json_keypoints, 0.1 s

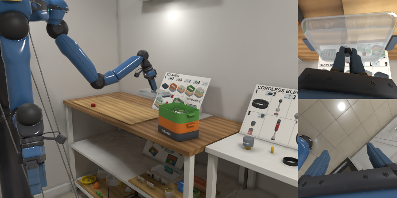R 288 -535 84, 19 -29 -94, 27 -90 33, 94. L 593 469 208, 31 16 -94, -46 89 0, 17. Base. Camera 670 -1253 530, -6 97 -22, 100 6 0
{"right": {"points": [265.0, -500.8, 196.7, 272.6, -483.8, 65.2, 303.6, -586.8, 103.1]}, "left": {"points": [555.4, 450.1, 319.9, 584.7, 485.9, 207.6, 601.5, 453.0, 207.6]}, "base": [0.0, 0.0, 0.000]}

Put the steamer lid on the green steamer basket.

{"right": {"points": [264.8, -500.7, 196.8, 272.5, -483.7, 65.3, 303.5, -586.7, 103.2]}, "left": {"points": [577.1, 405.5, 328.6, 610.9, 432.9, 216.3, 619.6, 414.8, 216.3]}, "base": [-0.1, -0.1, 0.000]}
